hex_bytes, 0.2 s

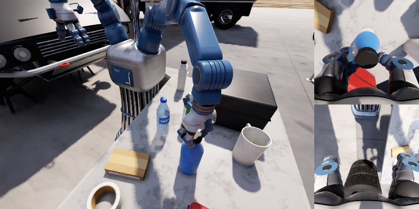R -348 131 614, 0 100 0, 86 0 -51, 115, tips 0 -72 116, 15 70 117, -15 70 117. L 126 365 302, 0 100 0, 90 0 43, 32, tips 0 31 115, 16 -24 117, -15 -24 117. Camera 1302, 0 61 79, 100 0 0

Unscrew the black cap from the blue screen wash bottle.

7FF80B8107F87F07F200080081A8008007E08008007E08007FF8047E5800800800D8B8007F37FA8008087F380180D7FA
